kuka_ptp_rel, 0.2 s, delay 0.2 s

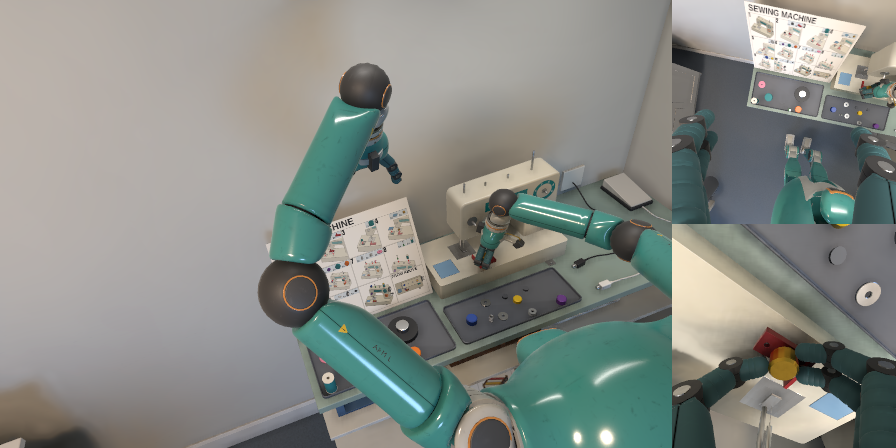R joints 70 35 -50 68 63 -83 -90, 602 -150 74, 15 9 -99, -63 77 -3, 22, tips 0 -21 130, 12 18 131, -12 18 131. L joints 150 70 -91 83 -62 110 -36, 423 230 601, 27 6 -96, 14 -99 -2, 126, tips 0 75 145, 12 -74 147, -12 -74 147. Torso joints 473. Base. Camera -246 401 1136, 75 -13 -65, -30 -94 -17

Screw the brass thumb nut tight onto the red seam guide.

R: PTP_REL {A1 -0.04, A2 -0.05, A3 0.21, A4 -0.19, A5 0.11, A6 -0.06, A7 -0.52}
R: GRIP(16.9)
R: SET_thumb({thumb_x 0.0, thumb_y 1.3, thumb_z 0.3})
R: SET_index({index_x 0.0, index_y -0.9, index_z -0.4})
R: SET_middle({middle_x 0.0, middle_y 1.6, middle_z 0.1})
L: PTP_REL {A1 0.03, A2 -0.08, A3 0.01, A4 -0.03, A5 0.01, A6 0.01, A7 0.05}
